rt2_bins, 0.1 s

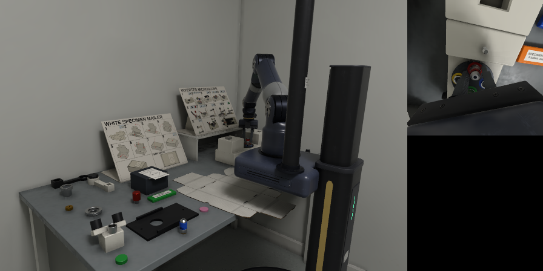R 478 -407 866, -1 -1 -100, -89 -45 1, 32. Base. Camera -442 996 1265, 66 -72 -22, -74 -68 2

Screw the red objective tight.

0 128 128 128 128 128 168 182 128 128 128
